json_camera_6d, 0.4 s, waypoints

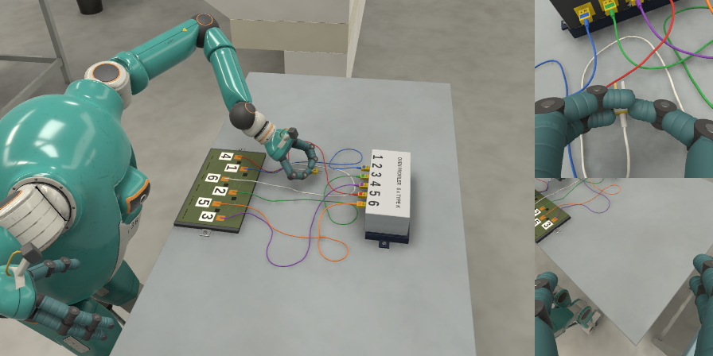R -284 182 838, 67 21 71, 53 54 -65, 126, tips 0 -75 146, 12 74 147, -12 74 147. L 120 -21 1426, 77 59 22, -44 75 -49, 2, tips 0 12 130, 12 1 126, -12 -15 132. Base. Camera 923, -5 -78 -63
{"right": {"position": [-0.284, 0.182, 0.838], "rotation": [0.520, -0.817, -0.250, 0.532, 0.539, -0.653], "gripper": 0.126, "thumb": [0.000, -0.075, 0.146], "index": [0.012, 0.074, 0.147], "middle": [-0.012, 0.074, 0.147]}, "left": {"position": [0.120, -0.021, 1.426], "rotation": [0.460, -0.283, -0.842, -0.435, 0.754, -0.492], "gripper": 0.002, "thumb": [0.000, 0.012, 0.130], "index": [0.012, 0.001, 0.126], "middle": [-0.012, -0.015, 0.132]}, "base": [0.000, 0.000, 0.000]}

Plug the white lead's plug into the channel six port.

{"right": {"position": [-0.284, 0.182, 0.839], "rotation": [0.520, -0.817, -0.250, 0.532, 0.539, -0.653], "gripper": 0.126, "thumb": [0.000, -0.075, 0.146], "index": [0.012, 0.074, 0.147], "middle": [-0.012, 0.074, 0.147]}, "left": {"position": [0.119, -0.030, 1.418], "rotation": [0.460, -0.283, -0.842, -0.436, 0.754, -0.491], "gripper": 0.000, "thumb": [0.000, 0.007, 0.126], "index": [0.012, -0.001, 0.128], "middle": [-0.012, -0.003, 0.126]}, "base": [0.000, 0.000, 0.000]}
